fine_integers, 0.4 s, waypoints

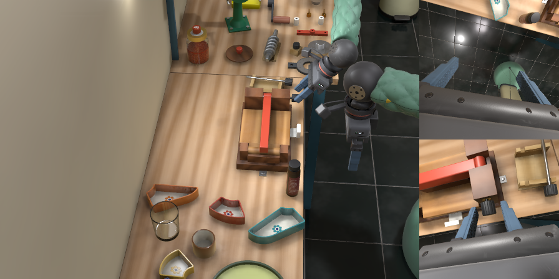R 765 44 111, 59 0 -81, 0 -100 0, 43. L 651 511 355, 0 0 -100, 0 -100 0, 110. Base. Camera 840 1535 1420, 10 -69 -72, -99 -11 -4
76465,4407,11068,-29828,31,-9759,4332,65087,51116,35546,31393,-13,-39,11000,0,0,0

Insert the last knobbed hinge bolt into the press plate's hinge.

76979,-2086,16359,-29959,740,-9828,4332,65012,51080,35604,31382,-13,-36,11000,-5,-3,2
